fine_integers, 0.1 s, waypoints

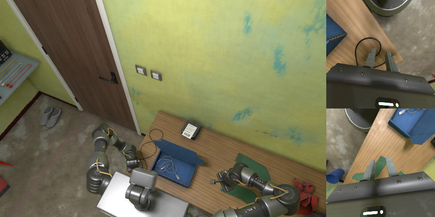R 377 -298 322, -1 16 -99, 71 70 11, 30. L 313 273 40, 0 0 -100, -62 79 0, 28. Base. Camera -61 -196 1793, 46 25 -85, 41 -91 -5
37652,-29797,32191,-11705,-28292,-2297,3046,31310,27312,3959,10245,-29663,25,2794,0,0,0

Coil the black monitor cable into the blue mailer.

37631,-29842,32151,-11695,-28291,-2413,3046,31310,27312,2459,10255,-29669,31,2794,1,3,-1
